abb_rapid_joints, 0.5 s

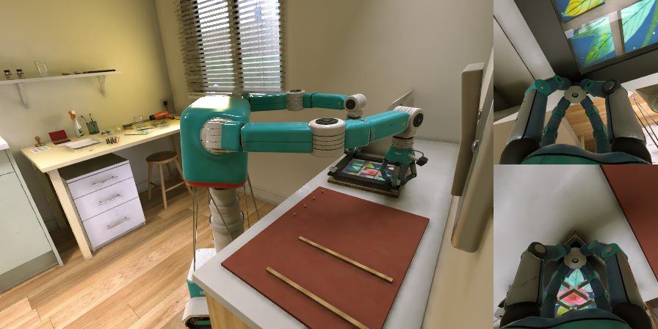R joints 89 43 -70 52 90 -92 -117, 631 -272 58, 0 0 -100, -82 58 0, 23, tips 0 -18 122, 17 0 122, 0 18 122, -19 0 122. L joints 99 15 -74 44 -88 90 -55, 588 25 59, 1 0 -100, -24 -97 0, 23, tips 0 17 123, 18 0 123, 0 -19 123, -18 0 123. Torso joints 285. Base. Camera 178 -1037 472, -5 92 -38, 100 2 -8
T_ROB_R: MoveAbsJ [89.2,42.9,-69.6,52.4,89.6,-91.8,-117.0], vmax, fine, tool0;
T_ROB_R: g_MoveTo 23.4;
T_ROB_R: Set_thumb [0.0,-18.3,121.6];
T_ROB_R: Set_index [17.5,0.0,121.5];
T_ROB_R: Set_middle [0.0,18.5,121.5];
T_ROB_R: Set_ring [-19.2,0.0,122.2];
T_ROB_L: MoveAbsJ [99.4,15.2,-74.4,44.0,-87.8,90.2,-55.1], vmax, fine, tool0;
T_ROB_L: g_MoveTo 22.7;
T_ROB_L: Set_thumb [0.0,17.3,123.0];
T_ROB_L: Set_index [18.5,0.0,123.2];
T_ROB_L: Set_middle [0.0,-18.8,122.9];
T_ROB_L: Set_ring [-17.6,0.0,123.3];
Set_torso [284.6];
Set_base [0.0,0.0,0.0];

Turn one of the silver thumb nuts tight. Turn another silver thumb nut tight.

T_ROB_R: MoveAbsJ [88.7,42.8,-69.0,52.3,89.0,-91.6,-50.4], vmax, fine, tool0;
T_ROB_R: g_MoveTo 8.4;
T_ROB_R: Set_thumb [0.0,-9.7,117.5];
T_ROB_R: Set_index [4.9,0.0,115.0];
T_ROB_R: Set_middle [0.0,5.1,114.9];
T_ROB_R: Set_ring [-5.0,0.0,115.2];
T_ROB_L: MoveAbsJ [99.1,14.8,-74.3,43.1,-88.0,90.1,-122.2], vmax, fine, tool0;
T_ROB_L: g_MoveTo 7.7;
T_ROB_L: Set_thumb [0.0,4.9,117.3];
T_ROB_L: Set_index [0.6,0.0,114.1];
T_ROB_L: Set_middle [0.0,-2.8,114.9];
T_ROB_L: Set_ring [0.6,0.0,114.1];
Set_torso [285.6];
